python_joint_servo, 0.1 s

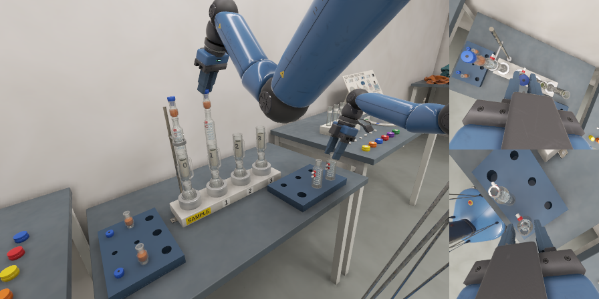R joints 23 -2 98 20 -94 -82, 436 -286 143, 17 30 -94, 87 -50 0, 42. L joints -13 37 97 -12 -105 17, 679 121 450, 49 9 -87, 17 -99 0, 21. Torso joints 755. Camera 41 509 533, 76 -53 -39, -60 -80 -9
right.servo_j([0.405, -0.032, 1.710, 0.346, -1.633, -1.423])
right.gripper.move(0.042)
left.servo_j([-0.228, 0.642, 1.694, -0.204, -1.840, 0.297])
left.gripper.move(0.021)
torso.move(0.755)

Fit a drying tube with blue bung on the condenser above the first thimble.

right.servo_j([0.404, -0.032, 1.703, 0.345, -1.624, -1.425])
left.servo_j([-0.228, 0.637, 1.689, -0.204, -1.832, 0.299])
left.gripper.move(0.012)
